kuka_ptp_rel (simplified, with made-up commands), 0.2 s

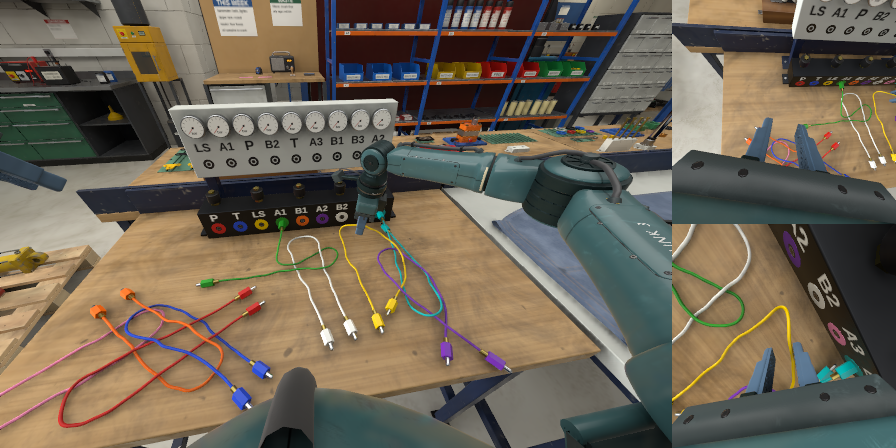R joints 91 30 -98 75 92 -75 -26, 577 -150 57, 12 9 -99, 94 -33 8, 26. L joints 142 78 -113 109 100 -80 17, 458 364 301, 54 -15 -83, -26 -97 1, 32. Torso joints 336. Base. Camera 114 -13 454, 77 -11 -63, -15 -99 0

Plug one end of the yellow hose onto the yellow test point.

R: PTP_REL {A1 -1.02, A2 1.33, A3 2.91, A4 0.76, A5 4.78, A6 -2.23, A7 -10.73}
L: PTP_REL {A1 -0.01, A2 -0.06, A3 -0.01, A4 -0.01, A5 0.00, A6 0.01, A7 0.03}
